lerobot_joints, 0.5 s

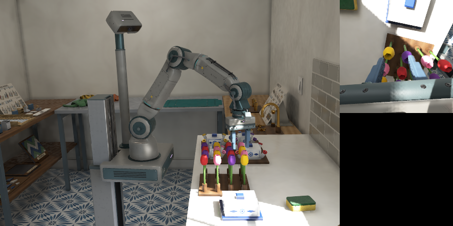R joints 1 27 -33 94 16 64 29, 529 -217 1138, 0 0 -100, -92 -39 0, 48. Torso joints 610. Base. Camera 519 -1629 1608, -19 96 -23, 98 18 -4
{"j1.pos": 0.9, "j2.pos": 27.2, "j3.pos": -32.7, "j4.pos": 93.8, "j5.pos": 16.2, "j6.pos": 63.6, "j7.pos": 29.4, "grip.pos": 44, "t1.pos": 609.7, "forward.pos": 0.0, "left.pos": 0.0, "turn_left.pos": 0.0}

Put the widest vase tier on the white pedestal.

{"j1.pos": -9.9, "j2.pos": 22.3, "j3.pos": -26.4, "j4.pos": 99.8, "j5.pos": 11.2, "j6.pos": 60.6, "j7.pos": 26.7, "grip.pos": 44, "t1.pos": 609.6, "forward.pos": 0.0, "left.pos": 0.0, "turn_left.pos": 0.0}
